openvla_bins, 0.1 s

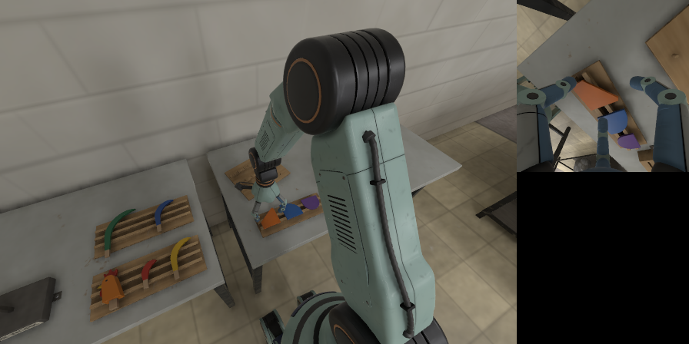R 28 136 749, 4 71 70, 60 -58 56, 88, tips 0 -52 147, 45 26 147, -45 26 147. Base. Camera 720, 0 -64 -76

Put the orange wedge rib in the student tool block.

128 129 128 128 128 128 159 128 128 128 128 128 128 128 128 128 128 128 128
